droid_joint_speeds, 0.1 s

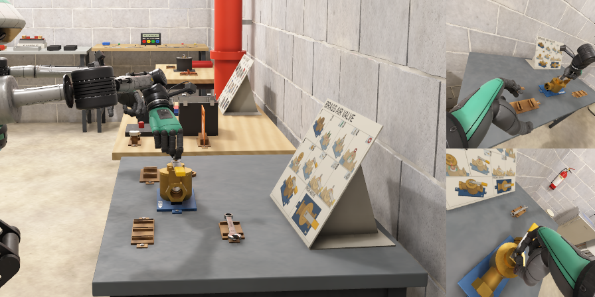R joints 107 15 -98 79 74 -115 143, 553 -93 112, 6 -1 -100, 12 -99 1, 2, tips 17 33 107, 19 56 108, 7 45 63, -10 43 56, -22 42 51. L joints 109 88 -102 97 147 -57 -6, 478 310 173, -20 -78 -59, -97 25 1, 67, tips 15 -6 124, 23 -87 125, 6 -88 125, -10 -41 66, -21 -39 59. Torso joints 222. Base. Camera 197 -1937 534, 25 95 -20, 97 -25 0

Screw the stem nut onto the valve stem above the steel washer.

[0.06, 0.00, -0.07, 0.00, 0.10, 0.06, 0.05, 0.96, -0.001, -0.016, 0.001, -0.001, 0.014, 0.001, 0.000, 0.000, 0.000, 0.000, 0.000, 0.000, 0.000, 0.000, 0.000, 0.00, 0.00, 0.00, 0.00, 0.00, 0.00, 0.00, 0.31, 0.000, 0.000, 0.000, 0.000, 0.000, 0.000, 0.000, 0.000, 0.000, 0.000, 0.000, 0.000, 0.000, 0.000, 0.000, 0.001, 0.000, 0.000, 0.00]
